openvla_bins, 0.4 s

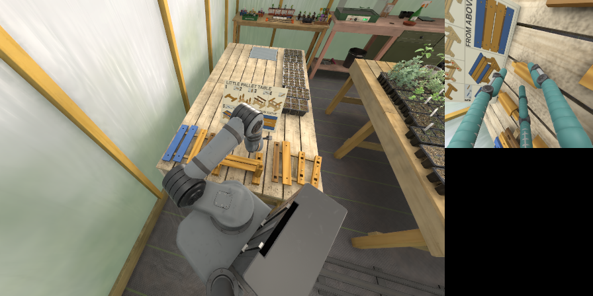R 202 -75 1000, 18 -18 97, 76 65 -2, 57. Base. Camera 834, 0 -59 -81

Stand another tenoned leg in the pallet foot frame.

127 140 143 126 128 128 114 128 128 128
